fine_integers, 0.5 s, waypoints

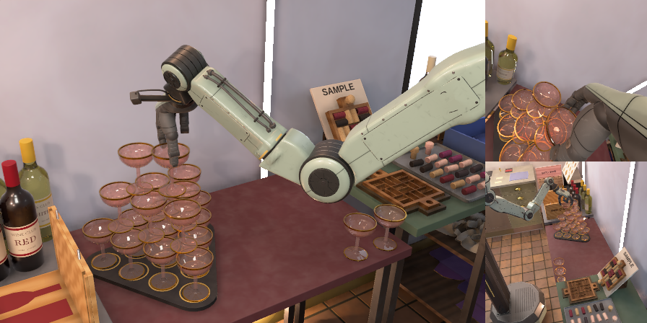R 656 352 1101, 0 0 -100, 97 -26 0, 78, tips 19 8 149, 31 105 150, 8 105 150, -13 52 68. Base. Camera -396 780 1638, 77 -46 -45, -50 -86 2
65584,35190,110104,24937,19100,-37,7775,1913,778,14863,3052,10457,14984,831,10470,15001,-1343,5201,6754,0,0,0

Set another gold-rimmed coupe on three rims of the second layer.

65721,35228,108967,24946,19116,22,6298,2091,2282,14861,2882,9654,14985,904,9773,14905,-1342,5210,6757,-6,0,1
